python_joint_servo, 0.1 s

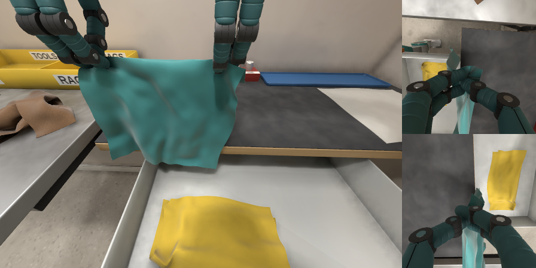R joints 95 40 -72 108 93 -90 -92, 385 -25 991, 3 -1 -100, -100 1 -3, 0, tips 0 -4 140, 12 -10 141, -12 3 144. L joints 83 60 -63 118 -88 93 76, 392 153 996, 3 0 -100, 100 1 3, 0, tips 0 -2 142, 12 -12 145, -12 -12 144. Torso joints 486. Base. Head 2 44. Camera 190 3 1046, 72 3 -69, 4 -100 0
right.servo_j([1.658, 0.697, -1.258, 1.885, 1.617, -1.573, -1.604])
right.gripper.move(0.000)
right.move_thumb(0.000, -0.004, 0.140)
right.move_index(0.012, -0.010, 0.141)
right.move_middle(-0.012, 0.003, 0.144)
left.servo_j([1.457, 1.050, -1.098, 2.053, -1.528, 1.626, 1.321])
left.gripper.move(0.000)
left.move_thumb(0.000, -0.002, 0.142)
left.move_index(0.012, -0.012, 0.145)
left.move_middle(-0.012, -0.012, 0.144)
torso.move(0.486)
base.move(0.000, 0.000, 0.000)
head.move(0.035, 0.766)

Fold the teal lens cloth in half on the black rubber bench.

right.servo_j([1.640, 0.684, -1.280, 1.843, 1.563, -1.550, -1.639])
right.move_thumb(0.000, 0.015, 0.128)
right.move_index(0.012, -0.025, 0.131)
right.move_middle(-0.012, -0.014, 0.133)
left.servo_j([1.438, 1.028, -1.118, 2.008, -1.590, 1.600, 1.288])
left.move_thumb(0.000, -0.026, 0.124)
left.move_index(0.012, 0.009, 0.134)
left.move_middle(-0.012, 0.007, 0.135)
head.move(0.034, 0.767)
